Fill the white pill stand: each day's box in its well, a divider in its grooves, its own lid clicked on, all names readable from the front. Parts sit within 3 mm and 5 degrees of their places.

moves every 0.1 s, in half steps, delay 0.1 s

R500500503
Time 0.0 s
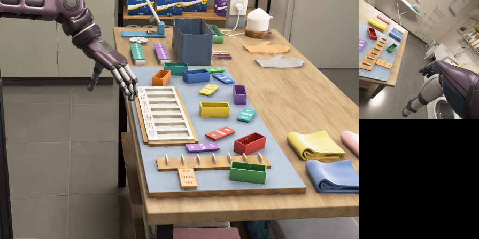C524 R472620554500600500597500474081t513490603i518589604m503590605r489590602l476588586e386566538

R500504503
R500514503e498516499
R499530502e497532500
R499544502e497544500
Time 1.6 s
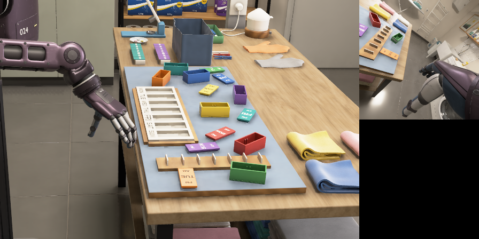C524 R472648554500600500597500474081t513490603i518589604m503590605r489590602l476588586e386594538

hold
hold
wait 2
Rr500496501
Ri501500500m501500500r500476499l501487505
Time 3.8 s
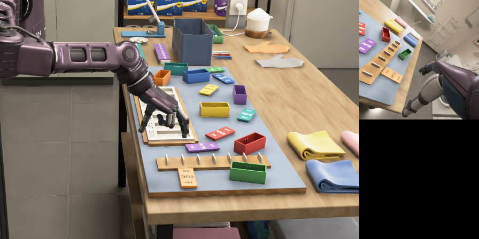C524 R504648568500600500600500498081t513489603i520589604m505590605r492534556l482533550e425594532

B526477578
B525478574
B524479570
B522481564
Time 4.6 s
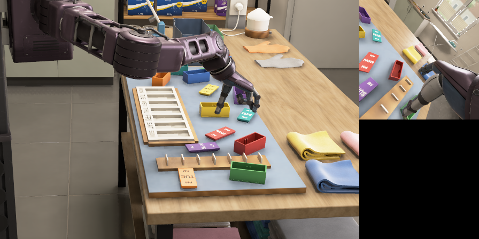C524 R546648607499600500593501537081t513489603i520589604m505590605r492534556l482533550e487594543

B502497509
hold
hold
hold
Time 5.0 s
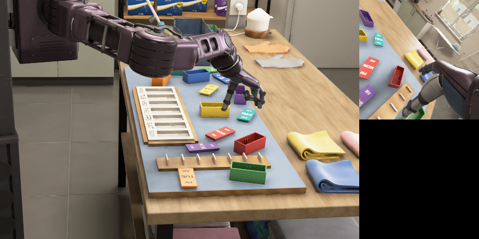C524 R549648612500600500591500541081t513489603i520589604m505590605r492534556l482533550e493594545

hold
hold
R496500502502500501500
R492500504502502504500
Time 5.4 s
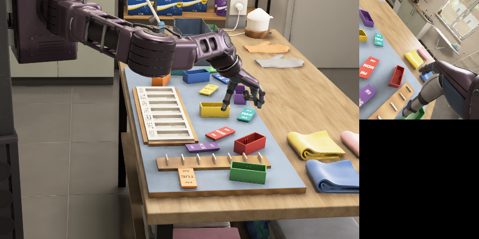C524 R549648612500600500591500541081t513489603i520589604m505590605r492534556l482533550e493594545

R490502507507502508500
R484506511510504513500
R480508513517506518500
R475506516520510523500
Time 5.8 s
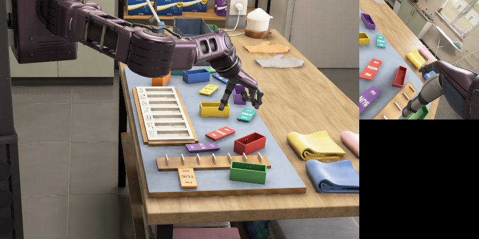C524 R547649613494600505592503539081t513489603i520589604m505590605r492534556l482533550e493594544

R473504520522512527500
R468504523527514530500
R467500528532516534500
R467494530537520538500
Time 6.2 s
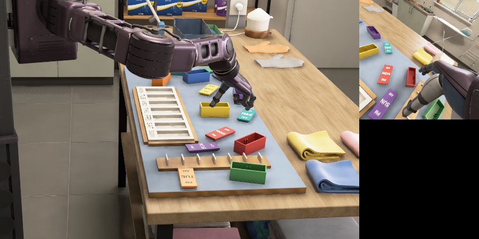C524 R541650617478595522593514533081t513489603i520589604m505590605r492534556l482533550e492595544

R469488532539524542500e495496494
R473482532541528546500e493494492
R480472533544532548500e495500496
R487466530547536550500e492500491
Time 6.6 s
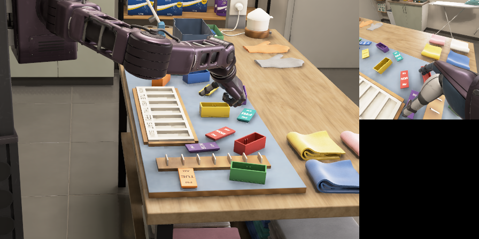C524 R535647624459576551591533524081t513489603i520589604m505590605r492534556l482533550e491595543

R497460528550542553500e490498490
R510454523551546556500
R524452515551550558500
R538452506553556560500
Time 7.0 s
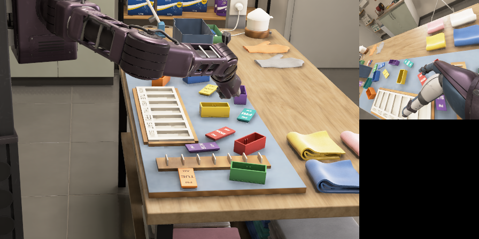C524 R534638631458536583580558515081t513489603i520589604m505590605r492534556l482533550e489595542

R551454496553560562500e492500491
R563460480552562564500e492494491
R571468466549564564500
R576482452550568567500
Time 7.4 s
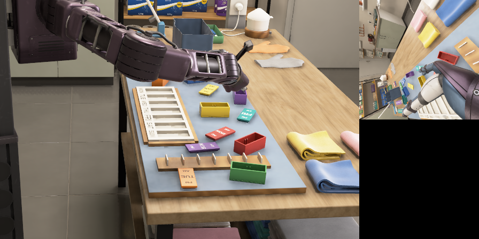C524 R548627629498484599550585515081t513489603i520589604m505590605r492534556l482533550e487595540

R578494439550570567500
R576510425548572569500
R568524416547572570500e490498490
R558538409546572572500e490494490
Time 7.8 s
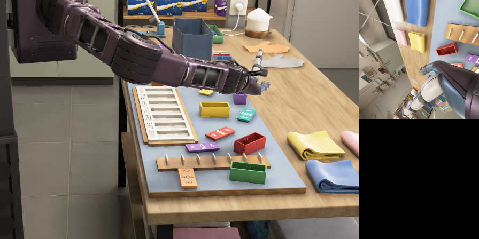C524 R565627614556466576517594530081t513489603i520589604m505590605r492534556l482533550e485596538

R545550406543570572500
R529562407543568572500
R517568410542568571500
R504572418540566570500
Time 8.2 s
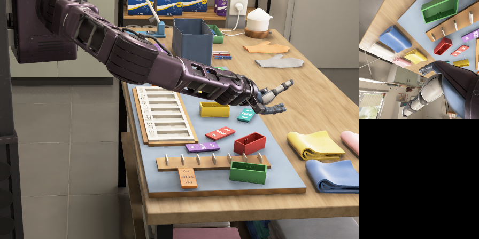C524 R575639593595489529492582557081t513489603i520589604m505590605r492534556l482533550e483595537

R494574431537564570500
R484574445536560572500e505502506
R476566462536556569500e511506508
R468560476534552568500
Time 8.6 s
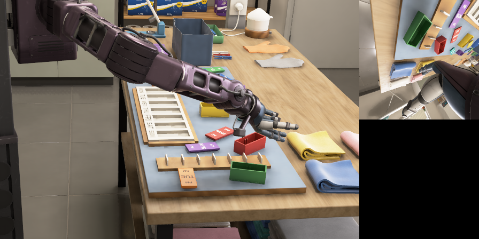C524 R574653579595529492488561579081t513489603i520589604m505590605r492534556l482533550e484595537

R463550490534548565500
R459540504533542562500
R461526516530538560500
R464514528530532557500
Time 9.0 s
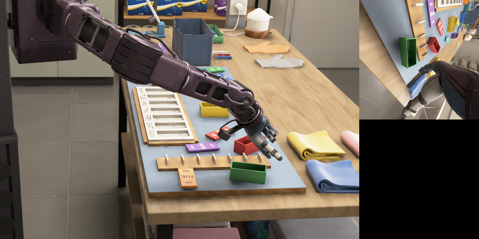C524 R567665575566571476496535594081t513489603i520589604m505590605r492534556l482533550e486596539

R468504536529528552500
R473494540527522548500e523496520
R476486542523518542500e526494522
R482480541521514536500e524494521
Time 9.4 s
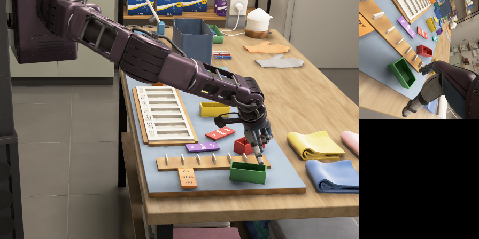C524 R558667583527595485507513599081t513489603i520589604m505590605r492534556l482533550e492596544

R482480537519510532500
R486478532515508526500
R489482524513506520500
R492486521509502514500
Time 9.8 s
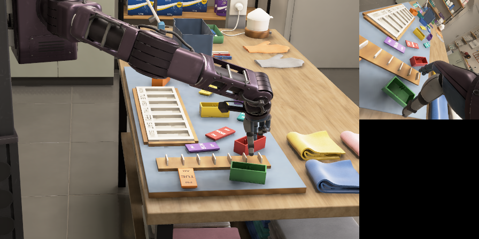C524 R555664589507600495512504599081t513489603i520589604m505590605r492534556l482533550e494595546

R495490514506502509500
hold
hold
hold
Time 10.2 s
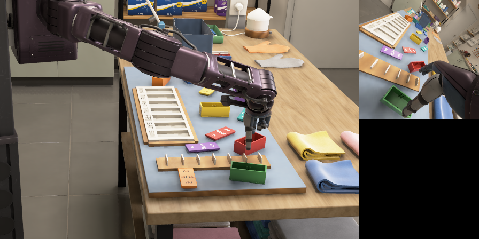C524 R554662592500600500514500599081t513489603i520589604m505590605r492534556l482533550e496595547

hold
hold
R496498502
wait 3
R500536490t500502501i500499501m500498500
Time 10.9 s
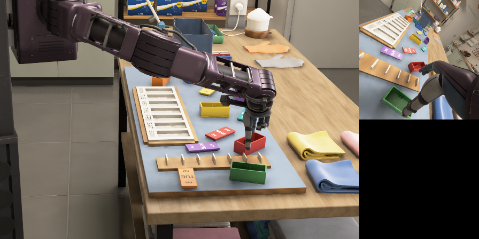C524 R554662592500600500513500599081t513489603i520589604m505590605r492534556l482533550e495595547

R504568478t500505501i500493501m500494500
R507562470t500511501i500486501m500488500
R506530472t500514501m500488500
R503508482t500512500m500488500
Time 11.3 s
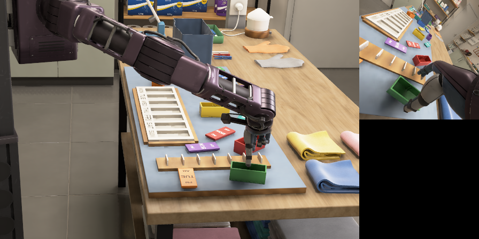C524 R555672588499600500513500599069t513498605i520577607m505581605r492534556l482533550e497599549

Rt500504500m500495500
R497498500498498499500t500504500i500496500m500495500
Rt500504500i500498500m500499500
Rt500509500i500496500m500497500r500500498l500500499
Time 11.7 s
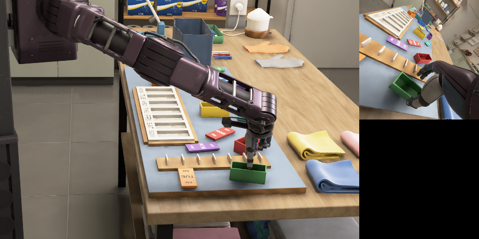C524 R555673586500600500513500599054t513506605i520573605m505572605r492534556l482533550e497600550

Rt500502500i500499500r500500499l500499500
R498506503t500499500i500498500m500499500l500500501
R495514506502502501500r500500501l500500501
R495518506
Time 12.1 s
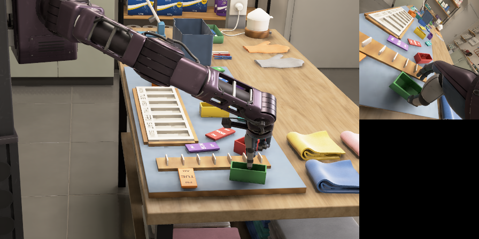C524 R555674586500600500513500599049t513510605i520571605m505570605r492534555l482533550e497600550

R498516503
R499516502
R499518502e507504510
R499512502
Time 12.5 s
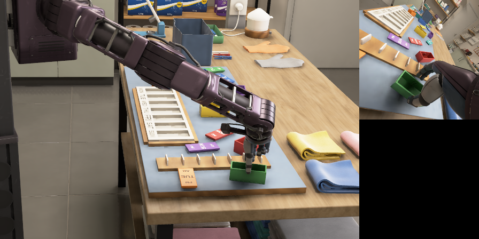C524 R555678587499600501514500599049t513509605i520570605m505570605r492534556l482533550e498602551

hold
hold
Rt500503500i500497500m500496500
Rt500511500i500488500m500488500
Rt500511500m500488500
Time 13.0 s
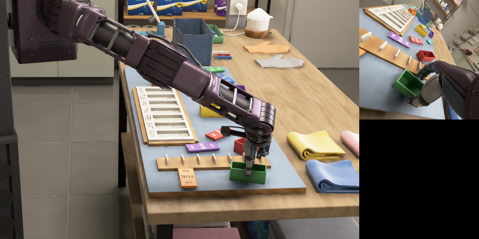C524 R555679587499600500513500599048t513509605i520570605m505570605r492534556l482533550e498602552

Rt500511500i500489500m500492500
Rt500503499i500499499m500499499
R497500500t501509498i500497499m500497498r500500498l500500499
Rt501516496i499495498m500494497l501500498
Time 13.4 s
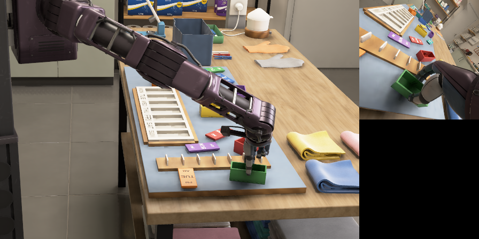C524 R555679587500600500514500599037t513513605i520562606m505562606r492534556l482533550e498602552

Rt501516497i499493499r500500497
Rt501516497i499491499m499492498l501500498
Rm499491498r500500498l500500498
Ri499491498r500500498l500500498
Rr500500498l500500498
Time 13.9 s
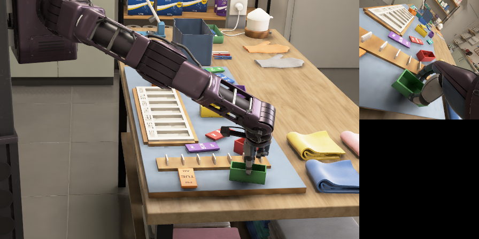C524 R555679587499600500514500599035t513515604i520562606m505562605r492533552l482533547e498602552

hold
Rm500492498r500500498l500501498
R498494503
R495480506
R488466519498498499500r500501498l500501498
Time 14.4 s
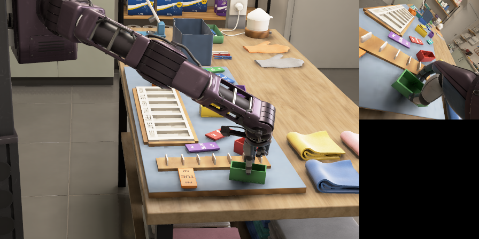C524 R555678587499600500514500599035t513514604i520562605m505562605r492533549l482534545e498602552

R474450541498496499500
R460446563500494500500
R450452580502492501500
R446466589500492500500r499501500
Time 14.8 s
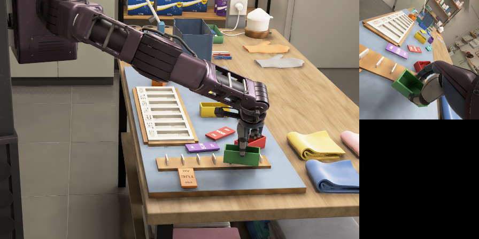C524 R549669596500600500511500599035t513514604i520562605m505562605r492534547l482535543e496597548

R443482592500492500500e506484505
R443494592502492501500e517488518
R445498591502492501500
R445500591500490500500
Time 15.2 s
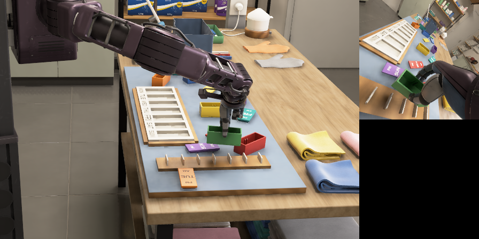C524 R539666615500600500505500600035t513514604i520562605m505562605r491535547l482535543e497594549

R443500592501490498500
R445498591501492498500
R443498592502492501500e536486552
R443498592502492501500
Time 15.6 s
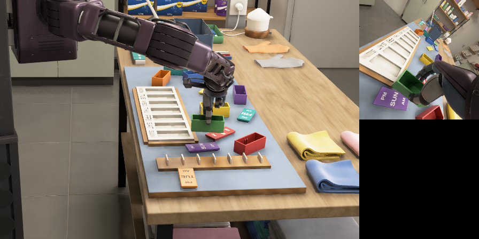C524 R528666633501600500499500600035t513514604i520562605m505562605r491535547l482535543e502593556

R443498592500492500500
R445498591500490500500
R443498592500490500500e533488582
R443500590500492500500e529488584
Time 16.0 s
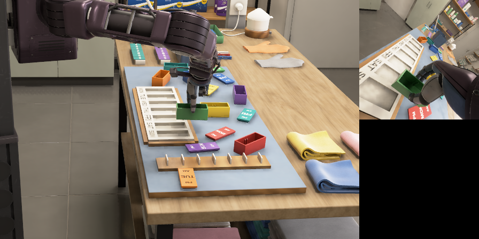C524 R517666652500600500492500600035t513514604i520562605m505562605r491535547l482535543e510590570

R442500591500492500500
R445508591500492500500
R445522591500492500500
R450532580503494500500
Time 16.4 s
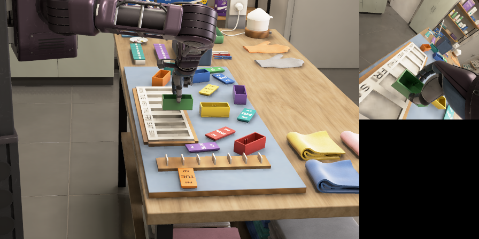C524 R506667670500600499486501599035t513514604i520562605m505562605r491535547l482535543e516590588

R462530561503494500500
R474522538
R488510516
hold
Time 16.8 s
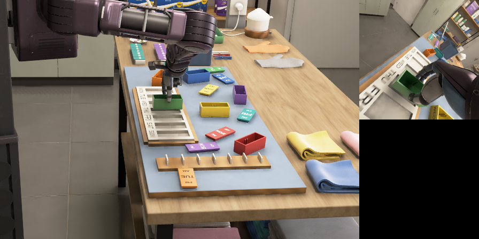C524 R499673682500600500483500598035t513514604i520562605m505562605r491535547l482535543e516597601

hold
hold
R496502499
R494504498
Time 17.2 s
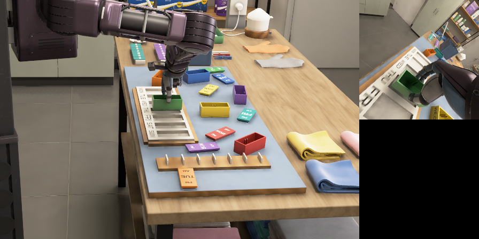C524 R499673682500600500483500598035t513514604i520562605m505562605r491535547l482535543e516598601

R496506499
R497508500
R497514500
R497518500
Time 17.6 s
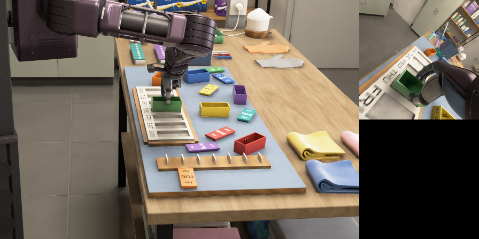C524 R499675681500600500483500599035t513514604i520562605m505562605r491535547l482535543e516599601

R497516500
R499510502
R499506502
hold
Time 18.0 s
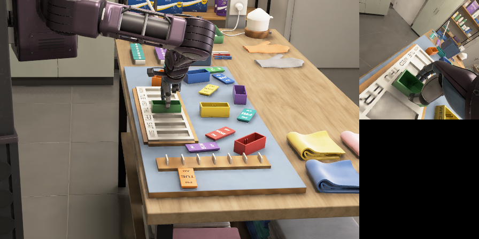C524 R499678681500600500483500598035t513514604i520562605m505562605r491535547l482535543e516602601

hold
Rt500516497r500501499
hold
Rt500508499i500496499m500496499
Rt501500500i500499500m500499500r500499501
Rt500498500i500502500m500502500
Rt500497500i500503500m500504500
Ri500503500m500503500
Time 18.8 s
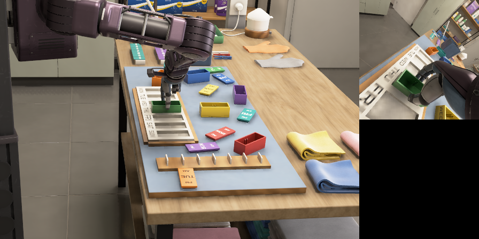C524 R499678681500600500483500599040t513512605i520564605m505564605r492535548l482535543e516602601

hold
R496492502t500501500m500501500r500500503l500499503
R496480502i500501500r500499503
R506470502t500499500i500502500m500502500l500499505
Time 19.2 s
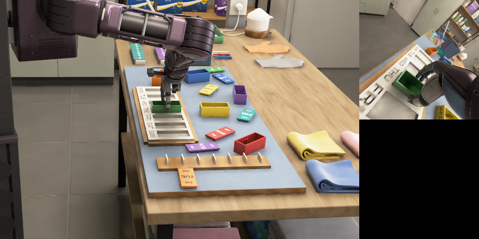C524 R499677681500600500483500598042t513511605i520566605m505566605r492535549l482534544e516602601

R520466503i500502500m500502500r500499504
R544472508500502500500t500496500i500504500m500504500
R572484511r500500503l500500501
R591494515498504499500l500500501
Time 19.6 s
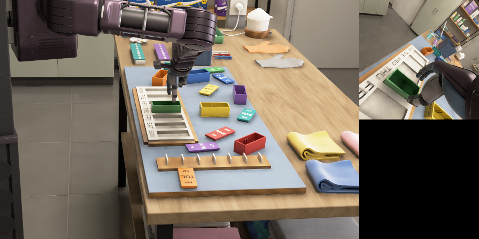C524 R505671682500600501484499599048t513509605i520569605m505569605r492533553l482533548e517596601

R599500514498504499500r500500501
R599500514500504500500r500500501
R596502512500504500500l501500501
R582504511
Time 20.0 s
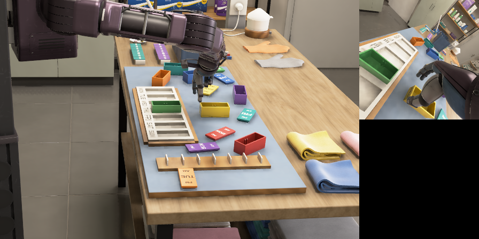C524 R526671684499600500486500599050t513508605i520570605m505571605r492533555l482533549e516599603

R560508510501502498500
R535506506
R513504502
hold
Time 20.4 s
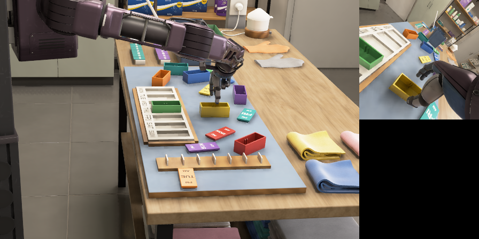C524 R537672686499600500487500599050t513508605i520570605m505571605r492533555l482533550e515606607

hold
hold
R498510503498502499500
R496522505
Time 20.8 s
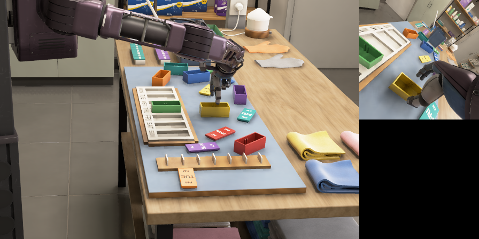C524 R537673686500600500488500599050t513508605i520570605m505571605r492533555l482533550e515606607

R496528505
R496524502
R497516500
R497508500
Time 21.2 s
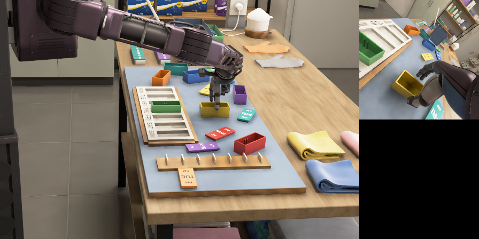C524 R537678686500600500488500599050t513508605i520570605m505571605r492533555l482533550e514609609

hold
hold
Rt500506500i500494500m500494500
Rt500512500i500488500m500488500
Rt500512500i500488500m500488500
